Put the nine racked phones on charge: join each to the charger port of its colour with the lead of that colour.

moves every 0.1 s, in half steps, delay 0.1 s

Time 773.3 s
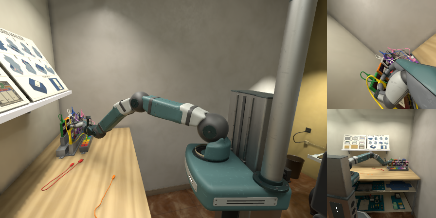C512 R355580491401498486486505599001t517536606i519558608m506545563e474532435

R523500475501498502500
R528498470
R522500471
R513500483
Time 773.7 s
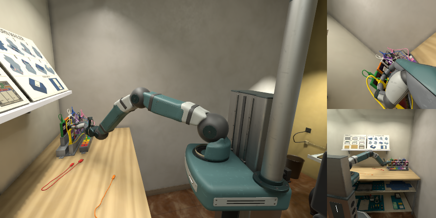C512 R360579487401497485485505599001t517536606i519558608m506545563e475527434

hold
R499500498500500500500
hold
hold
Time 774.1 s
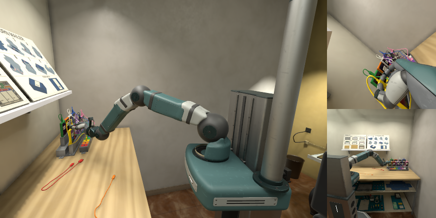C512 R361579485401497485484505599001t517536606i519558608m506545563e475524433

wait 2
R491500510t502512494i502488493
R481500519m500501500
R478502522502502499500
R480502522
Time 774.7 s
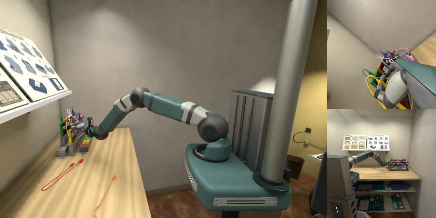C512 R358579488401497485485505599001t518536606i519558608m506545563e475529434

R485502518
R490504514
hold
R499502503
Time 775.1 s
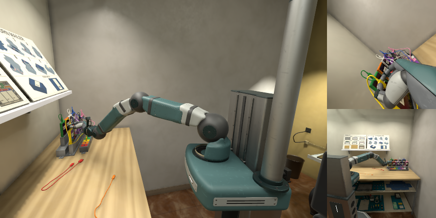C512 R355580491401497486486504599001t518536606i519558608m506545563e474533435

hold
hold
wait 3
R503500501
R503502503
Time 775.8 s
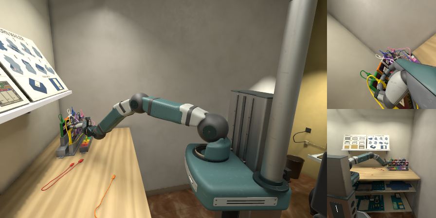C512 R355580491401497486486504599001t518536606i519558608m506545563e474533435

R501506502
R500508500
R500508500500500500500
R500508500
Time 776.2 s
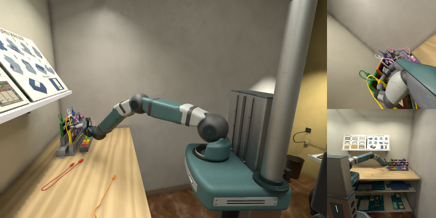C512 R355581491401497486486504599001t518536606i519558608m506545563e474534435

R500508500
R499510498
R497512499
hold
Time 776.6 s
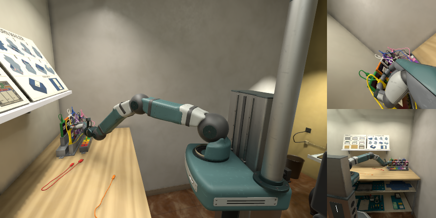C512 R355582491401497486486504599001t519536606i519558608m506545563e474535435

R502510499
hold
hold
R498508501
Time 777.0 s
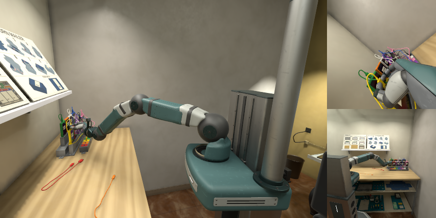C512 R355582491401497486486504599001t520536606i519558608m506545563e474535435

R496508499
hold
hold
hold
